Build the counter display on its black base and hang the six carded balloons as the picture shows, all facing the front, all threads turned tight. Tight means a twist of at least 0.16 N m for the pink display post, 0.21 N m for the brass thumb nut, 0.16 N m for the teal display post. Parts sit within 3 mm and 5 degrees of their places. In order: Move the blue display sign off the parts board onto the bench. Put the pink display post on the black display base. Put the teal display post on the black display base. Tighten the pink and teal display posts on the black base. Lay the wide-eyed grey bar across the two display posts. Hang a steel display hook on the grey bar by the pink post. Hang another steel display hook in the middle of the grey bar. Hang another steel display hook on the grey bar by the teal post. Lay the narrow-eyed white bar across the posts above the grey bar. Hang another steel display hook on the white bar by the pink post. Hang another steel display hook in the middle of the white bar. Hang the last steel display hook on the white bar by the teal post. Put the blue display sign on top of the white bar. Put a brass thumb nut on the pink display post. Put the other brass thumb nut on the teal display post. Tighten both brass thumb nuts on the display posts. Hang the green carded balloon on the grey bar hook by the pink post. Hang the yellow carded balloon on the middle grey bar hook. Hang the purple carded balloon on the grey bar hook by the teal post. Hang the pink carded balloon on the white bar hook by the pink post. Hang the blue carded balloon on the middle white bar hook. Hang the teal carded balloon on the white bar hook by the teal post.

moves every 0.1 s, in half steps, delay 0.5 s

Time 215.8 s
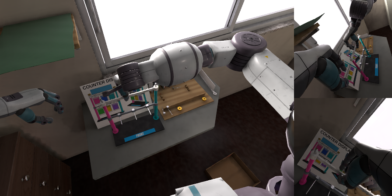C550 R464638369499600506459494591021t522536653i530577654m506577654e588586375 L405613326510598517447520418025t521465653i530420655m506420655e409597194

R523450494500502500500
R540460488
R534478489e528482505
hold
hold
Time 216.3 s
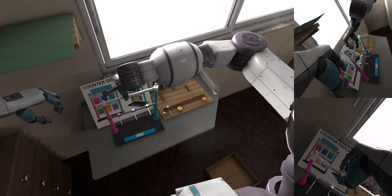C550 R464635369499600506459494591020t522538653i530578655m506578654e588584375 L405613326510598517447520418025t521465653i530420655m506420655e409597194

hold
hold
hold
R503498501t500498501i500503501m500499500
